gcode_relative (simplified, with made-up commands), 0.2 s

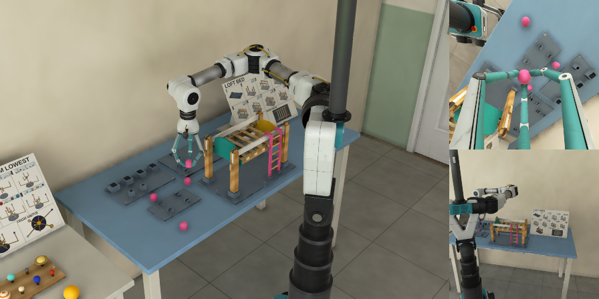R 519 -158 194, 2 0 -100, 94 -33 2, 23, tips 0 -18 197, 16 9 198, -14 9 198. Base. Camera -35 1464 1296, 21 -83 -52, -97 -25 0

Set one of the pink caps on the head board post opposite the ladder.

G91 G1 X-9.1 Y-51.7 Z33.4 A-0.1 B-0.2 C-3.6 S8.0
